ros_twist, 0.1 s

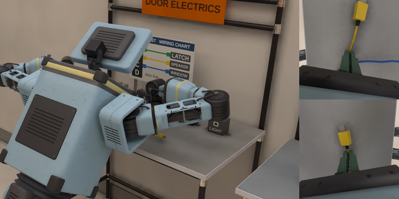R 331 -182 32, -1 0 -100, -100 1 1, 4. L 332 393 29, 0 0 -100, 100 1 0, 4. Base. Camera -941 -1091 722, 76 56 -33, 61 -79 5

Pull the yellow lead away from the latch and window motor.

right_twist: {linear: {x: -0.001, y: 0.000, z: -0.038}, angular: {x: 0.00, y: 0.00, z: 0.00}}
right_gripper: {position: 0.000}
left_twist: {linear: {x: -0.001, y: 0.000, z: -0.037}, angular: {x: 0.00, y: 0.00, z: 0.00}}
left_gripper: {position: 0.000}
cmd_vel: {linear: {x: 0.000, y: 0.000}, angular: {z: 0.00}}
